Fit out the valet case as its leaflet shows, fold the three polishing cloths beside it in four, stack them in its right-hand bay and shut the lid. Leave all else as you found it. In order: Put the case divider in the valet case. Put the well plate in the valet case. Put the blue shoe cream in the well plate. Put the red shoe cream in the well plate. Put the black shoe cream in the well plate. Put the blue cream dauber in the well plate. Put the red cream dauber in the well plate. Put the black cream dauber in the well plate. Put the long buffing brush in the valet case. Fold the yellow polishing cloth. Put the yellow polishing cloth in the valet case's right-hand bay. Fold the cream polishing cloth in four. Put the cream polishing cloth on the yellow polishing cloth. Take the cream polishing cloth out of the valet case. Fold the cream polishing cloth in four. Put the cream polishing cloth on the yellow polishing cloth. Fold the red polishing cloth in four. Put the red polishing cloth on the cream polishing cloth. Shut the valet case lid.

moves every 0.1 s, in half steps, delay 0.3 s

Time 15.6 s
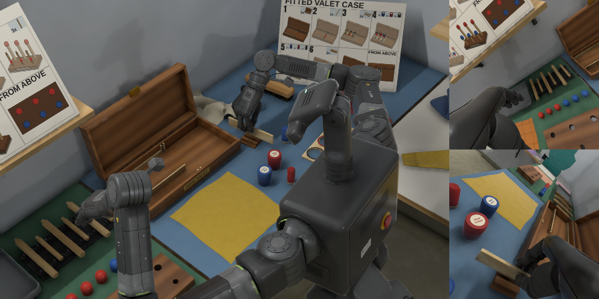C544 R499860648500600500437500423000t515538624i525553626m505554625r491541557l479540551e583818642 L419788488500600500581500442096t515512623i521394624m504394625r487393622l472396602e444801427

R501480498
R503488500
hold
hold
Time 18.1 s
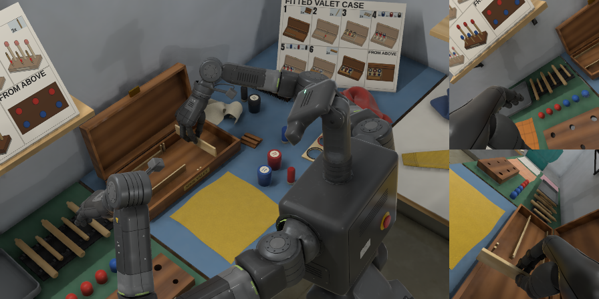C544 R454853628500600500429500429000t515538624i524553626m505554625r490542556l478541551e545816636 L419788488500600500581500442096t515512623i521394624m504394625r487393622l472396602e443801427

R474510487
R489516494t504520492i497487494r500501500l500501500
hold
hold
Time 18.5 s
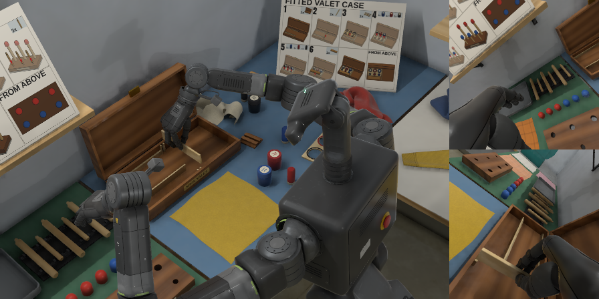C544 R444854623501600500427501431000t515538624i524553626m505554625r490542556l478541551e536815631 L419788488500600500581500442096t515512623i521394624m504394625r487393622l472396602e444801427

hold
R503498500
hold
R503500500499500502500
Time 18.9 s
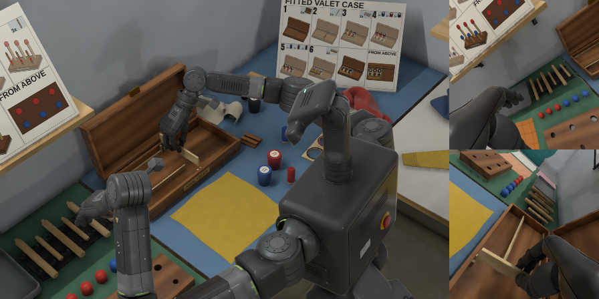C544 R443856622500600500427500431001t515538624i524553626m505554625r490543556l478542551e534816630 L419788488500600500581500442096t515512623i521394624m504394625r487393622l472396602e444801427

hold
R503498502499500502500
R503498502498500503500
R504502501498500503500
R503502500496500505500
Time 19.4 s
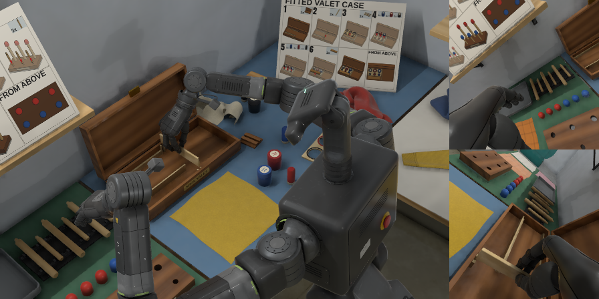C544 R443856622500600500427500431001t515538624i524553626m505554625r490543556l478542551e534816630 L419788488500600500581500442096t515512623i521394624m504394625r487393622l472396602e444801427

R503504500
R504508501
R503510502
R502508501
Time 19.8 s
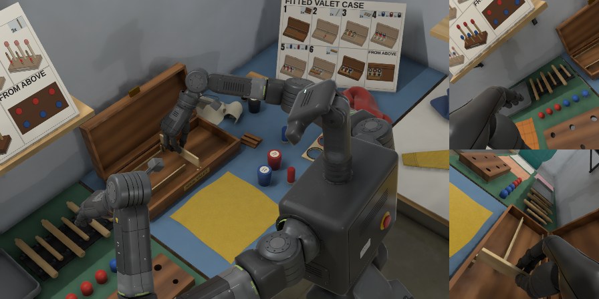C544 R443857622497600498427496431001t515538624i524553626m505554625r490543556l478542551e535817631 L419788488500600500581500442096t515512623i521394624m504394625r487393622l472396602e444801427

R503506500
R503504500
R502502501
hold
